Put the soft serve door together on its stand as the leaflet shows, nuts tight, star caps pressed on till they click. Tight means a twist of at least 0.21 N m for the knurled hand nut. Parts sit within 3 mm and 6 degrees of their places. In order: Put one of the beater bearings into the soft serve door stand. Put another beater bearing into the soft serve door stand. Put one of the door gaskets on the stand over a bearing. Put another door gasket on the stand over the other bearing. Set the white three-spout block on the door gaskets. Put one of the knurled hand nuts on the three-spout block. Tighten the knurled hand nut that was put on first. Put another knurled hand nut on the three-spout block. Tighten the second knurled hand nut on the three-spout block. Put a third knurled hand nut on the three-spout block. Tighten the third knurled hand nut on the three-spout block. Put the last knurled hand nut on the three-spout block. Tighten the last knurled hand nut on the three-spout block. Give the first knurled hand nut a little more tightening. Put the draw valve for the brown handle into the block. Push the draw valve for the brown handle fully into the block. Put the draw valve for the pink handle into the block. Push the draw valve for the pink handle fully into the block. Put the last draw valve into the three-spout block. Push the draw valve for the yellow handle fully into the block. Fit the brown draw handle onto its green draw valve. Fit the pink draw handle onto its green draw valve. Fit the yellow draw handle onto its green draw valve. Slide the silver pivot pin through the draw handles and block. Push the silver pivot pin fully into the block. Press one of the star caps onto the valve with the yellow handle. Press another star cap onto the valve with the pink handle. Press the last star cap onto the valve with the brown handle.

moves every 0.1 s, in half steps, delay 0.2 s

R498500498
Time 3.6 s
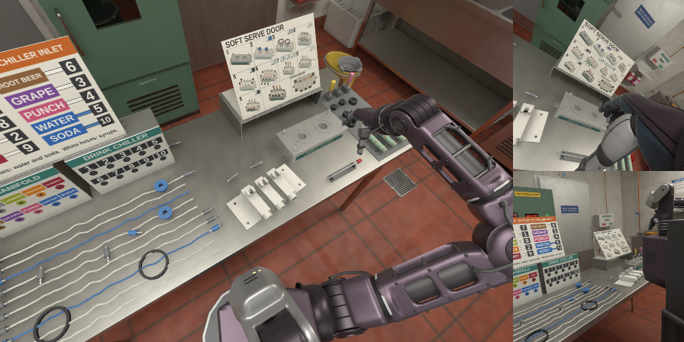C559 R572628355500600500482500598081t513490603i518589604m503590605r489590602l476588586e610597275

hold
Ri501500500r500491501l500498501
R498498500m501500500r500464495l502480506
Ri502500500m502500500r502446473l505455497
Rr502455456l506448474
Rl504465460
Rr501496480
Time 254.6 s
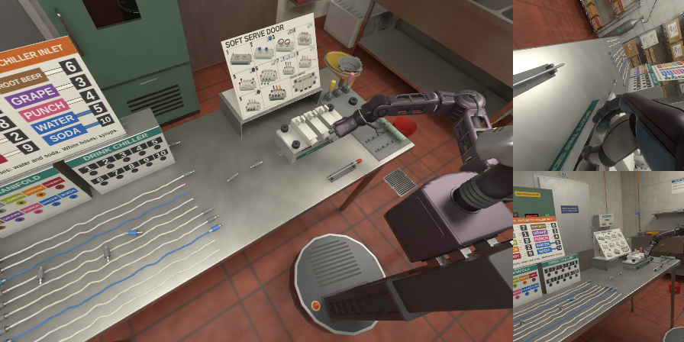C559 R589695408480593531416500446035t512516604i520563606m506563605r492534555l482533549e680643402

R561502487
R587504513
R603506534
R608506542498500498500e589512463
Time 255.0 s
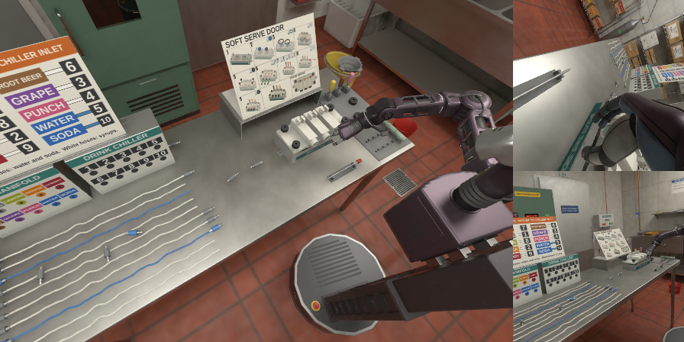C559 R594695406480593531416500446036t512515604i520563606m505563605r492534555l482533549e686642400

R608504546e579508462
R606504546e573508458
R608506546498502498500e567512457
R608504546e559510457
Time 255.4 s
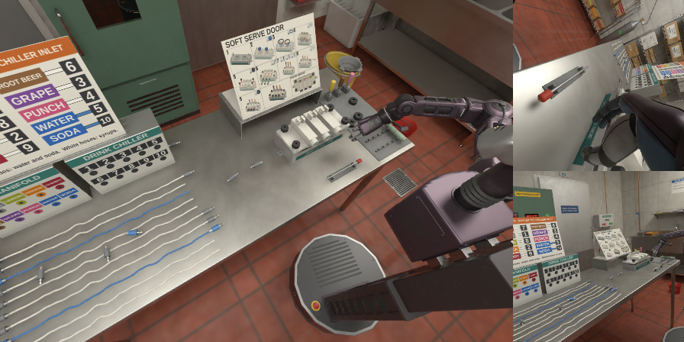C559 R616697414480593531416500446036t512515604i520563606m505563605r492534555l482533549e704645393

R608506546e545508464
R606506548e539504467
R606506546
R606504546498500498500
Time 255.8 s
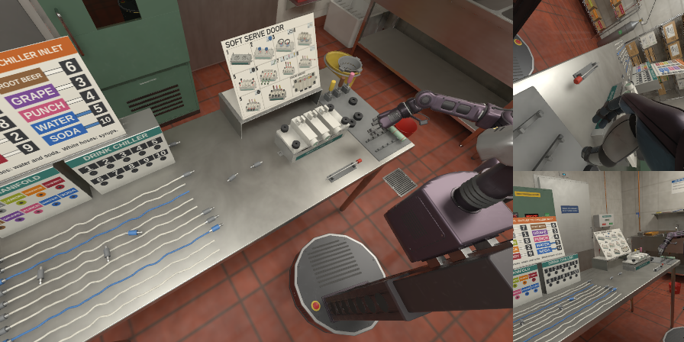C559 R638698423481594530415499447036t512515604i520563606m505563605r492534555l482533549e716647385

R602506544
R592508541500502498500
R562518527
R531526514
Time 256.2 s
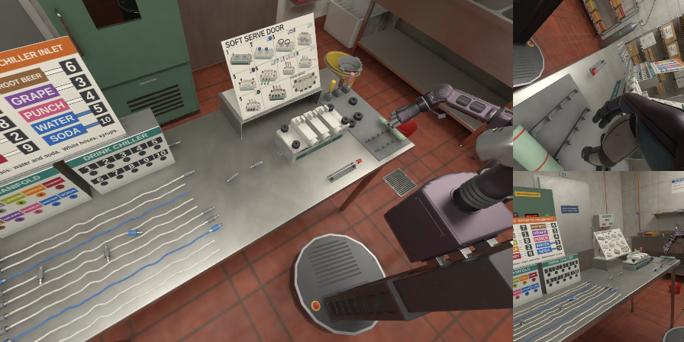C559 R660699433481594529415499447036t512515604i520563606m505563605r492534555l482533549e721649380

R506522502500500498500
hold
R498502498
hold
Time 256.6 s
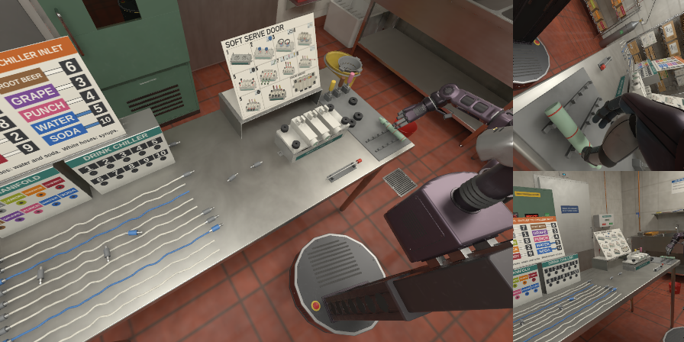C559 R669703436481594529415499448036t512515604i520563606m505563605r492534555l482533549e722650379

hold
R498512498e498498500
R498524496e498500500
R500534496
R500538498502498498500
